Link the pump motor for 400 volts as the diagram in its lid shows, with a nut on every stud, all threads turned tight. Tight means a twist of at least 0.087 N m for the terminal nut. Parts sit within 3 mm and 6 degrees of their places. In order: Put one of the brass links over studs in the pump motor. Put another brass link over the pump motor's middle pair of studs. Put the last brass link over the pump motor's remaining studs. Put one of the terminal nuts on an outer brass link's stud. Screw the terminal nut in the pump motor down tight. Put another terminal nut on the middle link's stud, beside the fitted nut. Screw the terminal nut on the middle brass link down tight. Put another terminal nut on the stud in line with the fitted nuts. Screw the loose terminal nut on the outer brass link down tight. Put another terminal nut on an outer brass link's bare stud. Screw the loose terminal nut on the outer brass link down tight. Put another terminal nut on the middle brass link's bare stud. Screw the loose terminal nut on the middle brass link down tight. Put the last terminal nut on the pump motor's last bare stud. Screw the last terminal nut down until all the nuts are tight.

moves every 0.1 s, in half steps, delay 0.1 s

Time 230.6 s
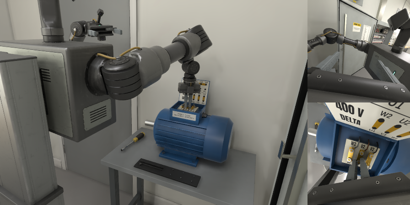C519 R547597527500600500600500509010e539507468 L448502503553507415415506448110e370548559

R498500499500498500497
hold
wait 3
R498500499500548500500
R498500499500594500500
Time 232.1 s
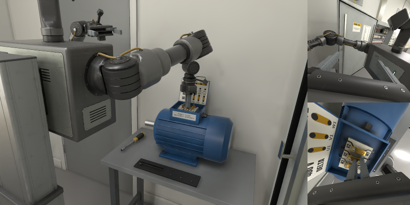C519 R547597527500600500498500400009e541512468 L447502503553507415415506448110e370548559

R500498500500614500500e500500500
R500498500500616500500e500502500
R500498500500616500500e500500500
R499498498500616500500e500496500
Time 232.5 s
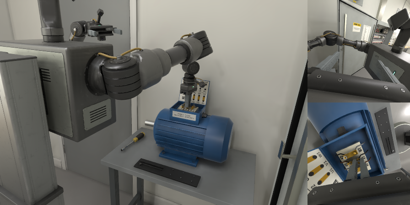C519 R547597527500600500425500434009e541512468 L448502503553507415415506448110e370548559

R499498498500616500500e500498500
R499498498500616500500e500500500
R499498498500616500500e497498503
R498498499499616502500e500500500
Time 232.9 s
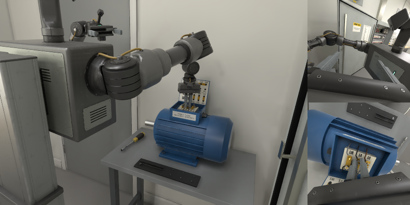C519 R547597527500600500401500512009e541512468 L448502503553507415415506448110e370548559

R498498499500616500500
R498498499500610500506e502506499
R498498499500570500500
R498498499500522500500
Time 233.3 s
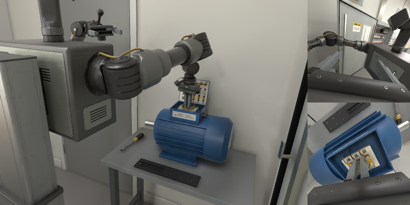C519 R547597527500600500438500579009e541513468 L448502503553507415415506448110e370548559

R498498499500462500500
R501500498500412500500
R501500498500388500500e494474498
R500500500500384500500
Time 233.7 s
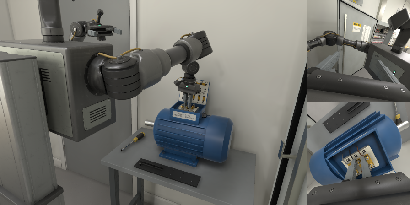C519 R547597527500600500415500552015e540510468 L448502503553507415415506448110e370548559

R500498500500384500500
R500500500500386500500e496490501
R500500500500386500500e500500500
R500500500500386500500
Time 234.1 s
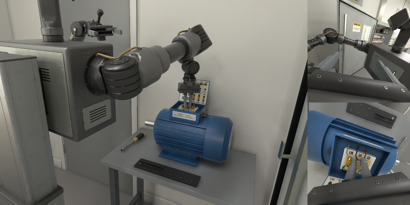C519 R546597527500600500404500471015e539507468 L447502503553507415415506448110e370548559

R502500499500386500500e500500500
R500498500500384500500e502504499
R500500500500384500500
R500500500500384500500e500500500
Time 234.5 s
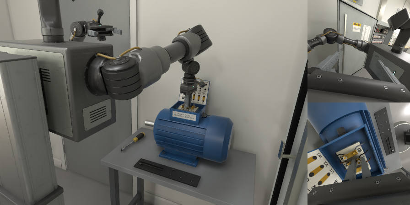C519 R547597527500600500467500405015e539507468 L448502503553507415415506448110e370548559

R498500499500384500500e502504499
R500500500500386500500e503502497
R501500498500386500500e500500500
R500500500500384500500e500502500
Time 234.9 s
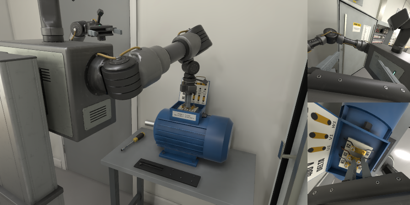C519 R547597527500600500548500412015e539507468 L448502503553507415415506448110e370548559

R500500500500384500500e500502500
R500500500500386500500e501498498
R500498500500386500500e501498498
R500498500500392500493e503502497
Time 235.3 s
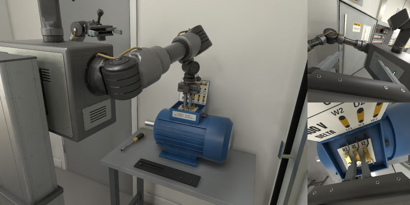C519 R547597527500600500595500467015e539507468 L448502503553507415415506448110e370548559

R500500500500430500500
R501500498500470500500
R500500500
hold
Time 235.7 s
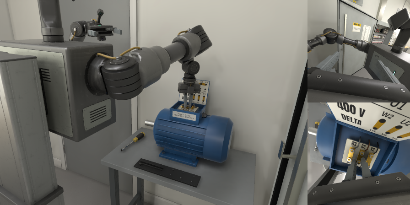C519 R547597527500600500600500510015e539507468 L448502503553507415415506448110e370548559

R500500500500500500500
hold
hold
hold
R498500499500546500497
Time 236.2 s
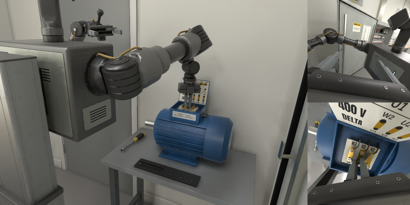C519 R547597527500600500600500510010e539507468 L448502503553507415415506448110e370548559

R498500499500594500500
R498500499500614500500
R498500499500614500500e504514499
R498500499500616500500
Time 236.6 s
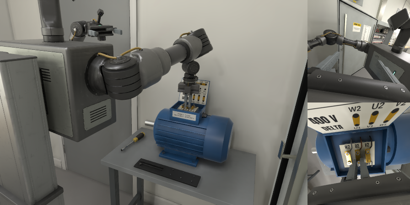C519 R547597527500600500586500449009e541511468 L448502503553507415415506448110e370548559

R498500499500616500500e502506499
R498500499500616500500e498492499
R498500499500614500500
R498498499500616500500e503504497
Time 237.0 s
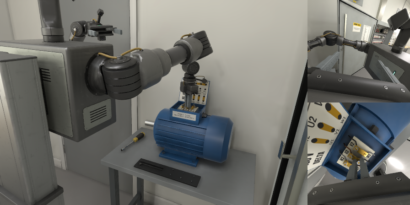C519 R547597527501600500519500402009e541512468 L448502503553507415415506448110e370548559

R498498499499614502500e501498498
R498498499499616502500e498494499
R498498499500616500500e500500500
R498498499500616500500e500498500
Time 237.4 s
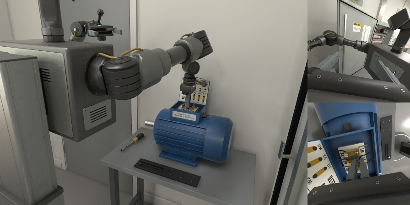C519 R547597527500600500432500426009e541512468 L448502503553507415415506448110e370548559

R498498499500616500500e500498500
R498498499500616500500e500500500
R498498499500616500500e500502500
R498498499500616500500e500502500
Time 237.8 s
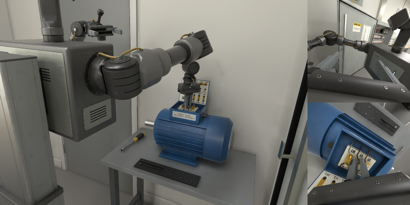C519 R547597527500600500400500491009e541512468 L448502503553507415415506448110e370548559

R498498499500616500500e500502500
R498498499500616500500
R498498499500608500506e502506499
R498498499499570502500
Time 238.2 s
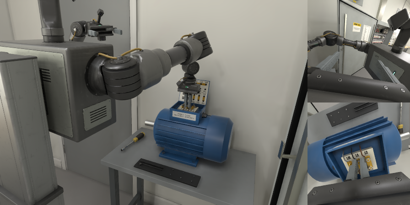C519 R547597527501600500433501574009e541513468 L448502503553507415415506448110e370548559

R498498499500524500500
R501500498500464500500
R502500501502416501500e496478499
R500500500500392500500
